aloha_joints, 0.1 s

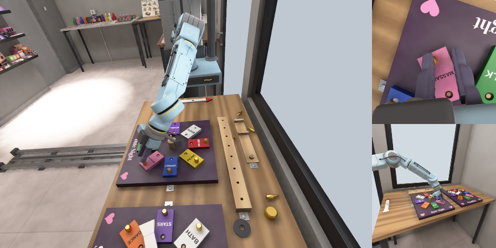R joints -9 70 -29 59 -20 40 60, 789 -146 42, 31 -53 -79, -87 -49 -1, 20. Torso joints 511. Base. Camera 1169 35 471, -78 -6 -62, 1 99 -10
[-0.152, 1.215, -0.511, 1.036, -0.354, 0.701, 1.046, 0.28, 0.511, 0.000, 0.000, 0.000]

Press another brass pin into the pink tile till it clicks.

[-0.132, 1.268, -0.492, 0.988, -0.347, 0.719, 1.034, 0.28, 0.510, 0.000, 0.000, 0.000]
